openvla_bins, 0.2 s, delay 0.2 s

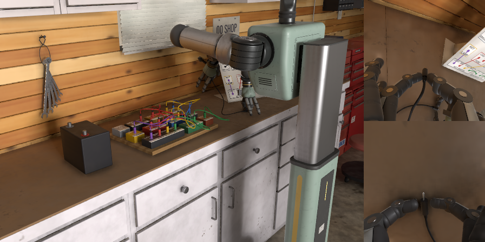R 378 -54 2096, 4 97 23, 25 22 -94, 18, tips 0 -19 128, 23 102 129, 0 17 130, -23 98 133. L 160 -231 2037, -1 46 89, 73 -60 32, 5, tips 0 13 144, 23 -78 145, 0 -10 146, -23 -77 145. Base. Camera 658, -2 -94 -33

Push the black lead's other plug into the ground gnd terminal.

128 128 128 128 128 128 14 128 133 126 128 122 132 128 121 124 128 124 131 128 128 128 128 128 128 0 128 128 128 128 128 128 128 128 128 128 128 128 128 128 128
